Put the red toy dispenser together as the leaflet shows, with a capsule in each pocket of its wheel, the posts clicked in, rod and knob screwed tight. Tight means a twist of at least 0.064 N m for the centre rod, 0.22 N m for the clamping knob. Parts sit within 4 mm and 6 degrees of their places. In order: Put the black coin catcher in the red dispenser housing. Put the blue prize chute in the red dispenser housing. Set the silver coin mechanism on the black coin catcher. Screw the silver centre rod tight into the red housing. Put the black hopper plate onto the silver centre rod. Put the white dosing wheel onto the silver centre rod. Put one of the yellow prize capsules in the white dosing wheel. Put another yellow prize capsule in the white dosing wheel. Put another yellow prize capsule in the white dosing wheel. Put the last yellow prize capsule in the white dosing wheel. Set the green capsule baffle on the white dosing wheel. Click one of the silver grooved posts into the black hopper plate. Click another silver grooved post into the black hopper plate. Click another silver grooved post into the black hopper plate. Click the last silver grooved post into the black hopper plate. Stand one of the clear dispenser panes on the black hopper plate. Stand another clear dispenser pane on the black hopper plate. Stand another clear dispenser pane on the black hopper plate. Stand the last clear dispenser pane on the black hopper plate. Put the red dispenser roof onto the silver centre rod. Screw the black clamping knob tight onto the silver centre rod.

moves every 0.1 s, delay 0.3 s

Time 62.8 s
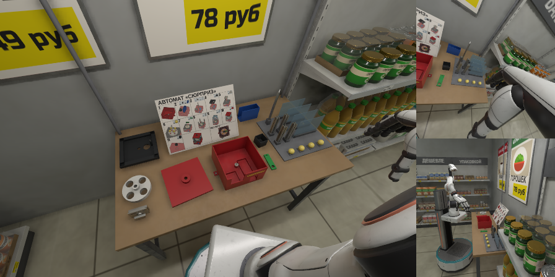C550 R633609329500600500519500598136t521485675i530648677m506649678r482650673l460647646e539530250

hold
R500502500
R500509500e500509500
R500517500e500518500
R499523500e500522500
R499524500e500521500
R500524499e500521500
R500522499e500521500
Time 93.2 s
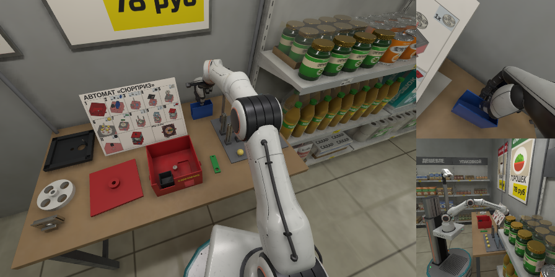C550 R489661454500600500467500594000t521557676i533576678m509576677r486560579l469560572e528572326

R499453497
R497443495
R495438492
R493436489
R490437484499498500500
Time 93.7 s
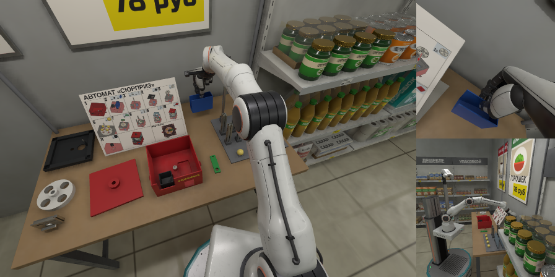C550 R489641453500600501467499594000t521557676i533576678m509576677r486560579l469560572e528566322

R487438479499495500500
R483444472499490499500
R480449465498484499500
R477458456498480500500
R477470449498478500500
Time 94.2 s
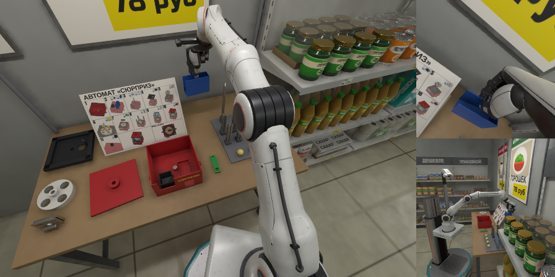C550 R482608444501600501460500592000t521557676i533576678m509576677r486560579l469560572e527559316

R477484443497478499500
R478496441497478499500
R481508439497477500500
R484517438497477500500
R489525441497477500500
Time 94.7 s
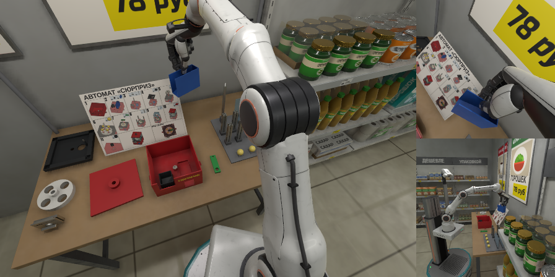C550 R470595417503600500428502569000t521557676i533576678m509576677r486560579l469560572e528546301

R491531443497477499500
R495537445497477499500
R497540446497477499500
R499543449497477499500
R501545452497477499500
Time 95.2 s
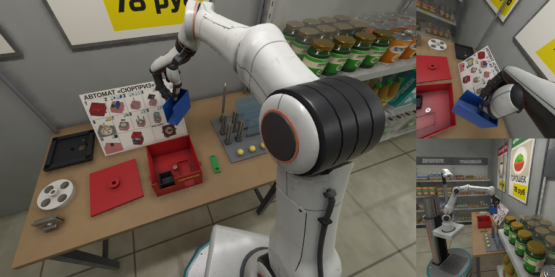C550 R464609386505600499406505532000t521557676i533576678m509576677r486560579l469560572e532537284

R503548455498478499500
R505550457498478498500
R506551461498478498500
R506548468498480499500
R505538477498485499500
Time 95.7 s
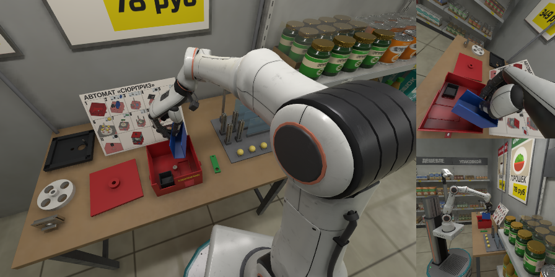C550 R465635361509600501401509490000t521557676i533576678m509576677r486560579l469560572e532535279

R504525486499491499500
R503511493499496500500
hold
hold
R500499500
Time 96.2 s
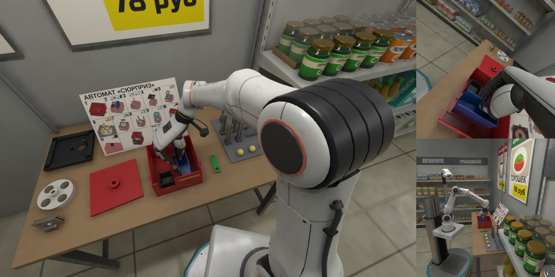C550 R467652350510599502406510466000t521557676i533576678m509576677r486560579l469560572e530536283

hold
R501501498500500499500t501517494r499501500
R502503496500501498500
R502503496
R501502496501501499500
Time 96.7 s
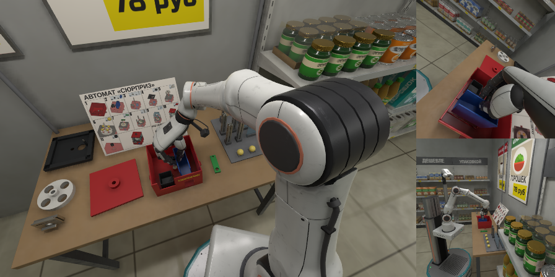C550 R467653350510599501406510466000t521557676i533576678m509576677r486560579l469560572e530537283

R501503496501502498500
R502504496
R502504498500501499500
R501503499
R499503498
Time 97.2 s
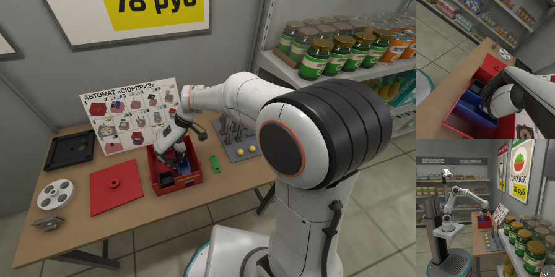C550 R467655348513599501406513469000t521557676i533576678m509576677r485561579l469560572e530536282

R499502498
R499501498500500501500
R500500499500500502500
R503501500500500504500
R506501500499500506500
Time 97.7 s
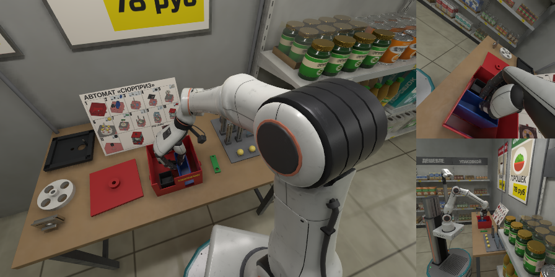C550 R467657348513599501406513470000t521557676i533576678m509576677r485561579l469560572e529537283

R507501501499500507500
R507501501500500506500
R505502501500500504500
R503502501
R502501500
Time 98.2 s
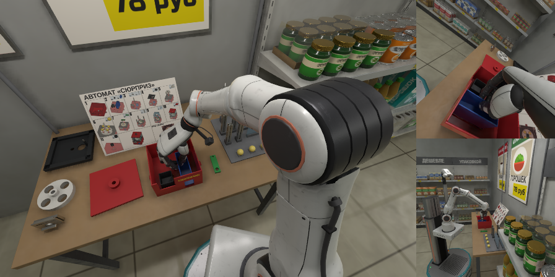C550 R469658348503600500405503469000t521557676i533576678m509576677r485561579l469560572e531537284

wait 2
R501501499500500500500t501508497i499495498m500496498
Rt500499500i500499500m500499500
R501500499i500501500m500501500
Rt500499500i500502500m500502500
Rt500499500i500503500m500503500
Rt500498500i500503500m500503500
Rt500495500i500505500m500504500r500500504l501498504
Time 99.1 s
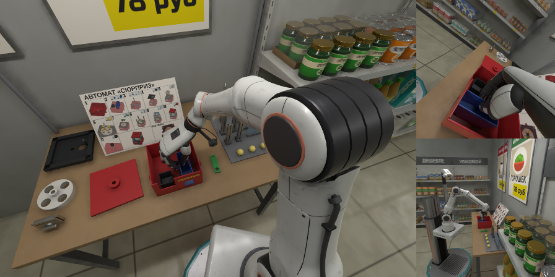C550 R469659349502600500405502469001t521555676i533577678m509577677r485561579l469560572e531537284

Rr500498505l500498504
R501498500t501497500m500502500r500497510l501497508
R501494500i500501500l500499505
R500489499m500501500r500500505l500501504
R495480496500502500500r500500503l501500502
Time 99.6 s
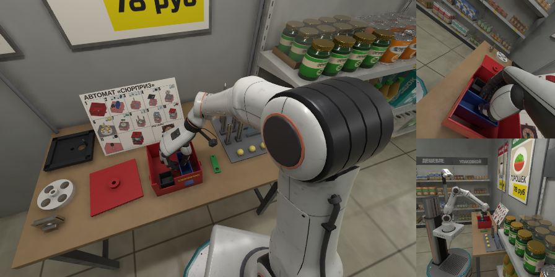C550 R469659349502600500405502469011t521550676i533583678m509582677r485559584l469558576e531537284

R488473493500506500500t500496500i500504500m500504500r500500503l501500502
R474471487500512501500t500491500i500509500m500509500
R461472481500517501500t500491500i500509500m500509500l500499502
R452476477500520500500
R448481475500521500500l501499501
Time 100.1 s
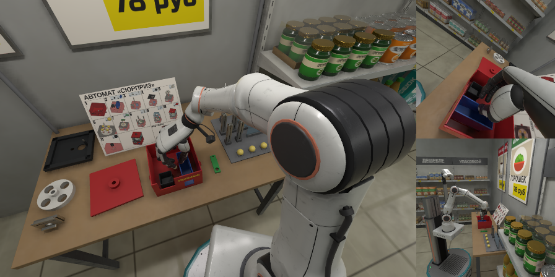C550 R465650347502600500403502476017t521547676i533585678m509586677r486558593l469557582e533534276

R449486475501520501500i500501500l501499501
R452489477501518502500
R457493479501517502500
R461495481501516502500
R463497482501514502500
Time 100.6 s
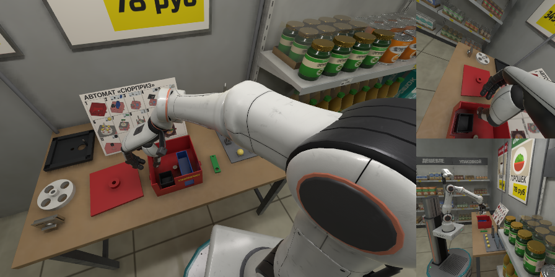C550 R439640335503600499401503513032t521540676i533593678m509593677r486558593l470555584e533532265

R465498483501513502500
R467500484501512501500
R468501485501512501500
R468503485501512501500
R468504485501512501500
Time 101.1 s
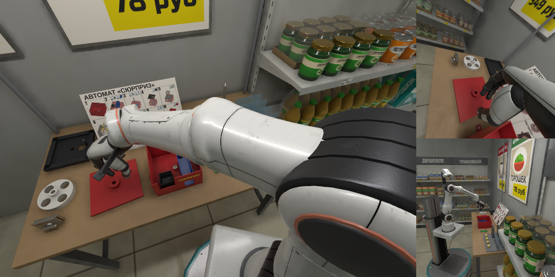C550 R418638325501600499408501540033t521540676i533593678m509593677r486558593l470555585e527532264

R466505484501513501500
R465506484501514501500
R460509481501516500500
R454513478501518500500
R449518477501520500500
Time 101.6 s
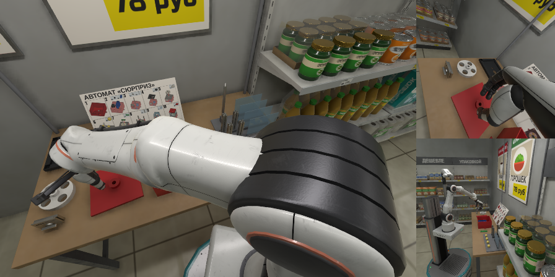C550 R399640317500600499421501561033t521540676i533593678m509593677r486558593l470555585e515536264

R448521476501521500500
R451524477501520500500
R457525480502518501500
R465523484501515501500
R476517488501511501500
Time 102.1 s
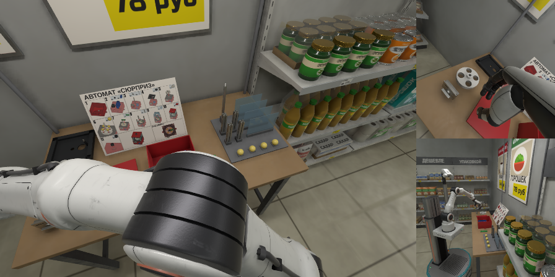C550 R373649305500600499448501585033t521540676i533593678m509593677r486558593l470555585e488551262

R487510494501506501500
R496504498500502501500
hold
hold
R501499500
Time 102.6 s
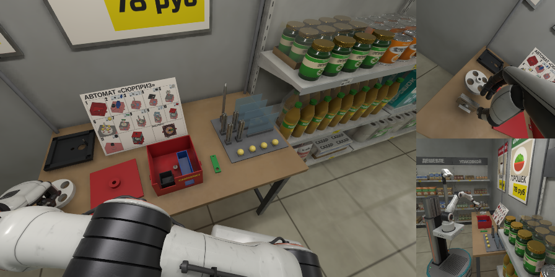C550 R359658298500600500468500595033t521540676i533593678m509593677r486558593l470555585e474565259

hold
hold
R501499501
R501499502
hold
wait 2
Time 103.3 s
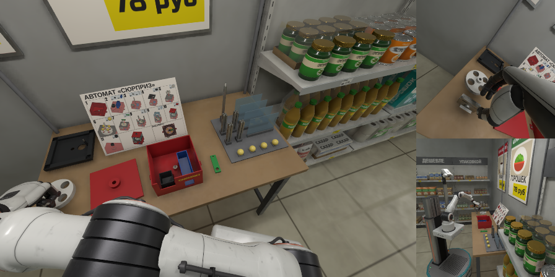C550 R359658298499600500468500595033t521540676i533593678m509593677r486558593l470555585e474565260

R499503498
R497507497500501500500
R496512496
R496516496500501500500
R498518498
R500516500
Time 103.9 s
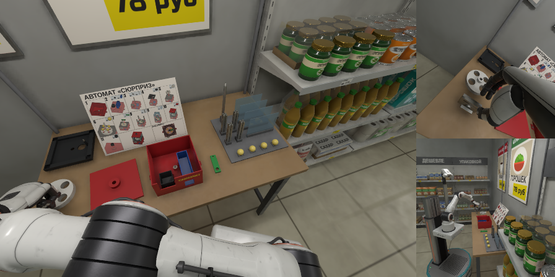C550 R357661298500600500468500595033t521540676i533593678m509593677r486558593l470555585e472568259

R501511501500500500500
R502507500
R501503500
R501500500
hold
